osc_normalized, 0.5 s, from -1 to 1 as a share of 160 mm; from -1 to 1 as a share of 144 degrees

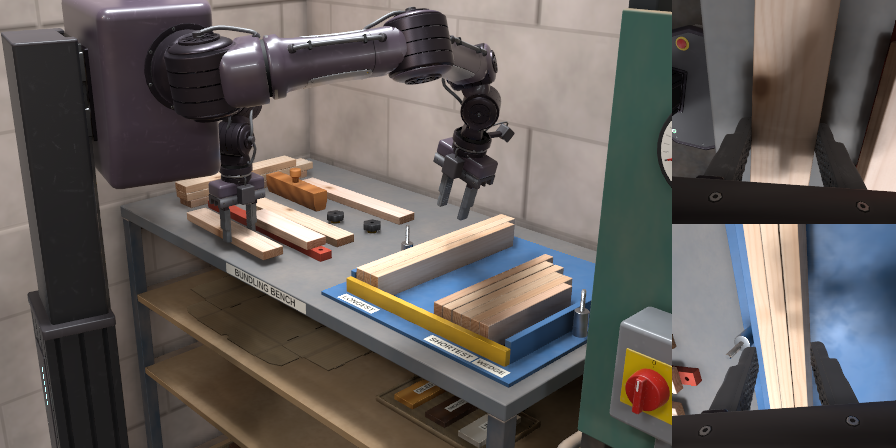R 593 -78 145, -6 25 -96, 23 -94 -26, 43. L 286 265 30, 0 0 -100, 98 20 0, 49. Base. Camera -282 -1319 685, 42 83 -36, 89 -45 -1

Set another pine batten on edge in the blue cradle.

[-0.073, 0.146, 0.065, 0.039, 0.009, 0.000, 0.22, 0.087, -0.071, 0.601, 0.003, -0.021, -0.043, 0.28, 0.000, 0.000, 0.000]
